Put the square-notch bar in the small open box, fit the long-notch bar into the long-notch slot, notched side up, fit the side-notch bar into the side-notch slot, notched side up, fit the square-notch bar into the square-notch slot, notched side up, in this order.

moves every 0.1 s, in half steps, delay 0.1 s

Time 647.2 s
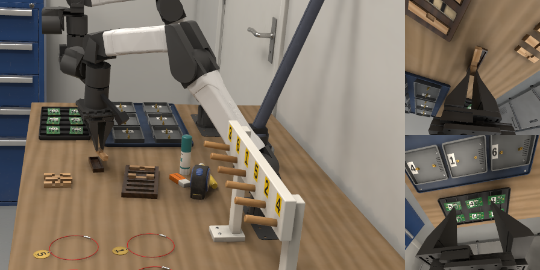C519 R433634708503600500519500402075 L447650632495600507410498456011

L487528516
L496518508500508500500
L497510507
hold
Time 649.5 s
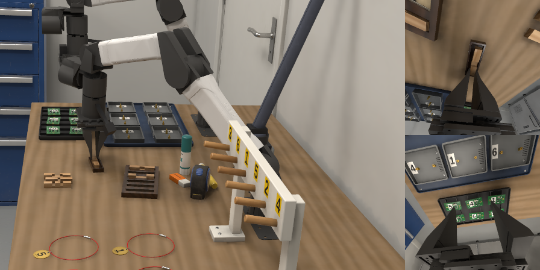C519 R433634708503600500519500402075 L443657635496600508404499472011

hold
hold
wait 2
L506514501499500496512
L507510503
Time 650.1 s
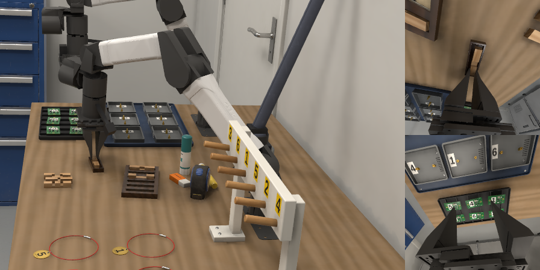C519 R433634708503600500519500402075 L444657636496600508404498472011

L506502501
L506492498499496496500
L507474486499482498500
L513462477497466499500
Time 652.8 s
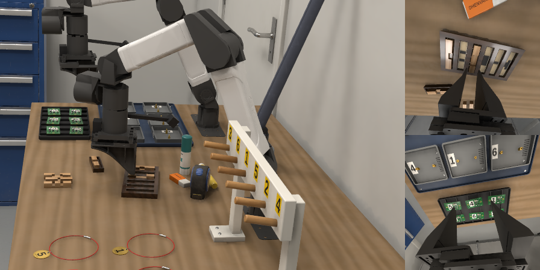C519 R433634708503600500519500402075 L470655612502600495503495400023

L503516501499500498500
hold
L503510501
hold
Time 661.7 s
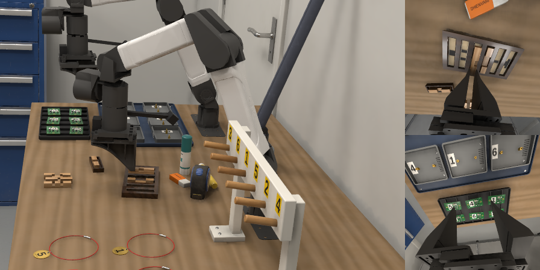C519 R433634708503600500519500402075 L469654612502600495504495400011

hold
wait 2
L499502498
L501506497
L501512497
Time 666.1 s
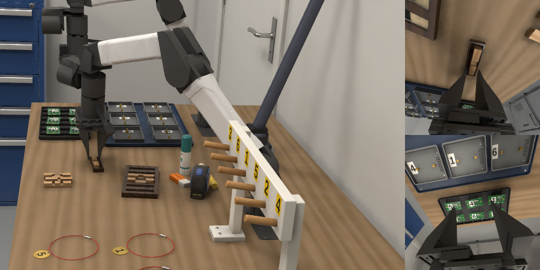C519 R433634708503600500519500402075 L443657635497599511404500472023

hold
hold
L500510500499502498485
hold
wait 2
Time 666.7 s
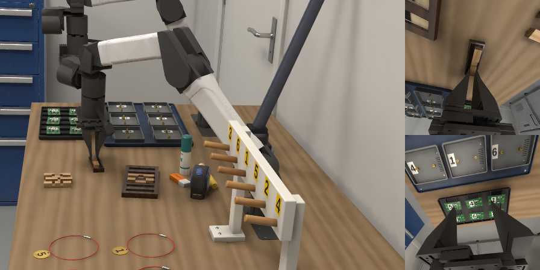C519 R433634708503600500519500402075 L443657635497599511404500473011

hold
L500512500500500500497
L500512500500500500497
L500512500499500498497
L500512500499502498497
L499510498499500498497
L499506498499500498497
L499496503500500500497
L498488501500502500504
L497482499499500498500
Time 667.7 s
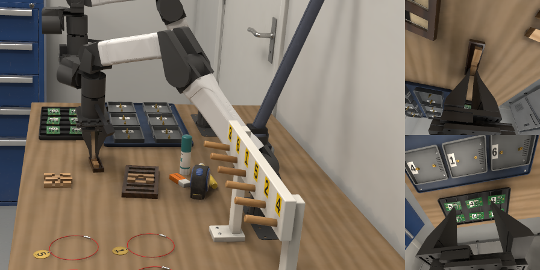C519 R433634708503600500519500402075 L443656636497599511404500473011

L504474499500492500500
L513466494499476503500
L527466489501456504500
L543468478499436506500
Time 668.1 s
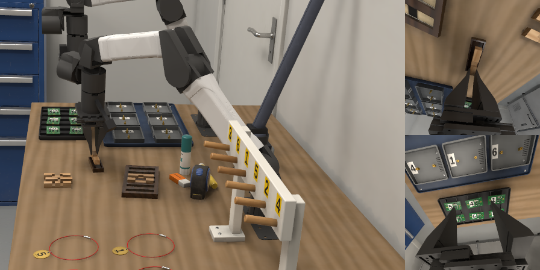C519 R433634708503600500519500402075 L443654635496599511405500470011

L555476477499422506500
L560482471499410506500
L564490473501404504500
L569496473501402504500
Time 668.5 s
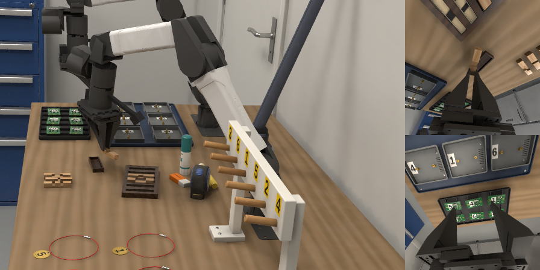C519 R433634708503600500519500402075 L451649631489599507427497431011

L568502476499404506500
L565508475499412506500
L555516477499424506500
L543524481499442503500
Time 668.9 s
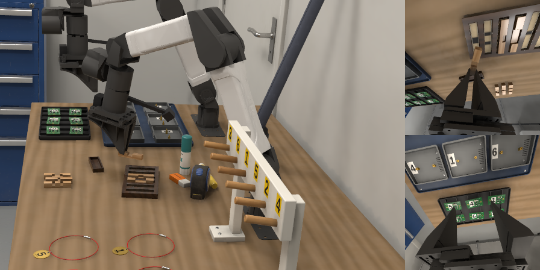C519 R433634708503600500519500402075 L463649627484599499476495403011

L528524488499464503500
L515518494501482502500
hold
L501502502
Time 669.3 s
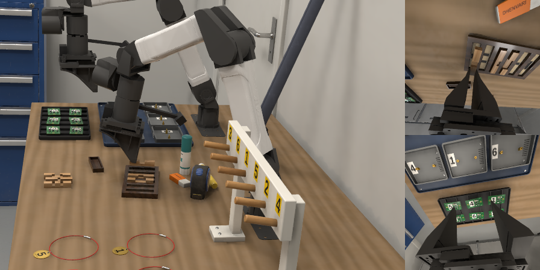C519 R433634708503600500519500402075 L468653624484599495502495400011

hold
hold
L499498498
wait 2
L499506503498498501500
L499512503
L500516500
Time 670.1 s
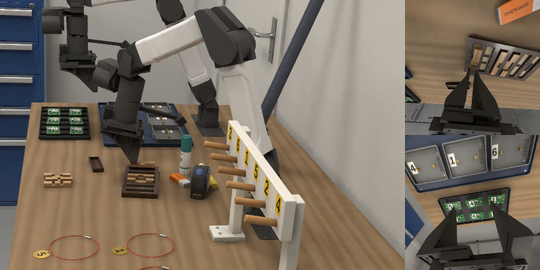C519 R433634708503600500519500402075 L468654625483598495503495400011

L502516499
L502516499
L503516501
L503516501
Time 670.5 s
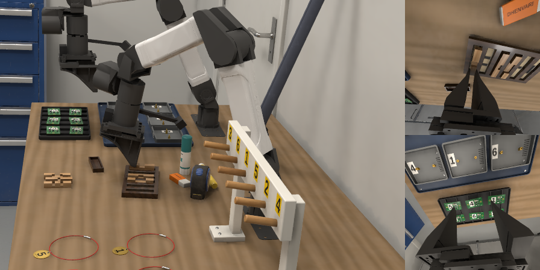C519 R433634708503600500519500402075 L468656625483598495504495400011

L503518498
L502514499
hold
hold
L502508499499500498512
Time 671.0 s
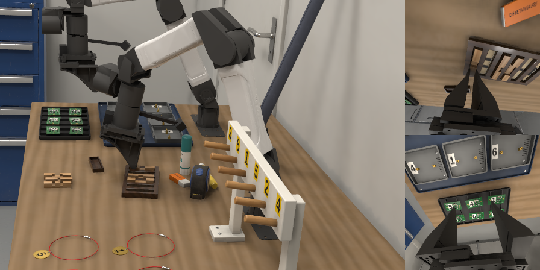C519 R433634708503600500519500402075 L468657625483598495504495400011

L500506500
L501494502
L500478500498500501500
L498452494
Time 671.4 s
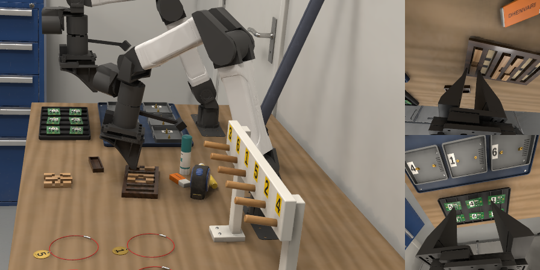C519 R433634708503600500519500402075 L469656625484599495504495400023

L498428489
L500404486502500503500
L501394480
L505402475
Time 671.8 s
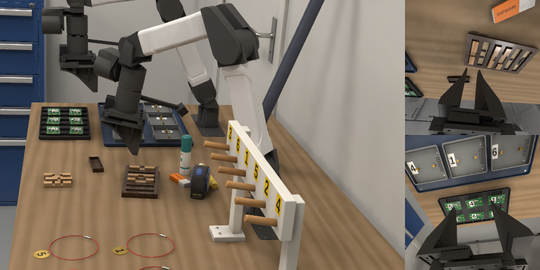C519 R433634708503600500519500402075 L469645623483598495504495400023

L508418476500500500500
L508446483
hold
hold
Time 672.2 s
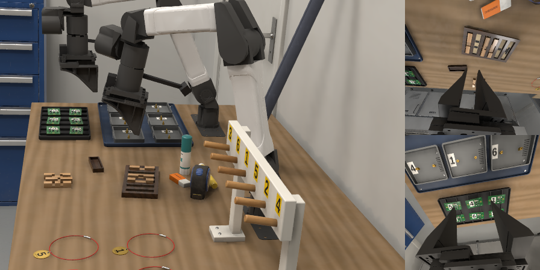C519 R433634708503600500519500402075 L470633619483598495504495400023

hold
hold
hold
hold
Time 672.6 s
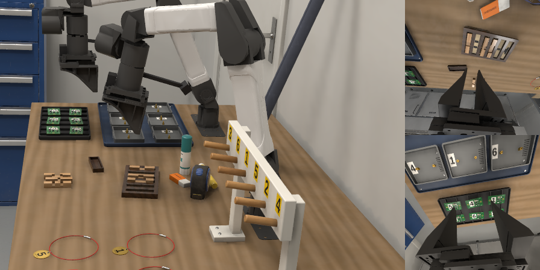C519 R433634708503600500519500402075 L470633619483598494504495400023

hold
hold
hold
hold
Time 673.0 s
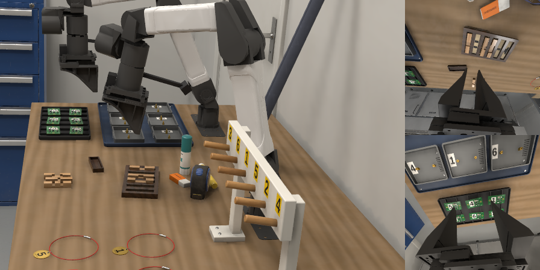C519 R433634708503600500519500402075 L470633619483598494504495400023

done
